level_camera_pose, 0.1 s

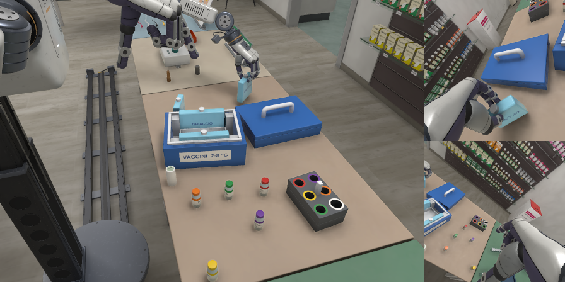R -88 230 496, 0 100 0, 96 0 27, 72, tips 15 -12 123, 15 105 124, 6 44 74, -10 40 67, -21 39 60. L 126 619 1141, 0 100 0, -88 0 48, 19, tips 15 -30 124, 23 -63 125, 6 -64 125, -9 -40 61, -21 -40 55. Base. Camera 728, -1 64 77, 100 1 0
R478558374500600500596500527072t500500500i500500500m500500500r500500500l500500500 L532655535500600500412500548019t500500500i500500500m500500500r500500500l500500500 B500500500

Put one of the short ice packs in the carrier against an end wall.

Ri500500501 L530643528500600500409500542004t502479493i498512496m500511496r499500497l500500499
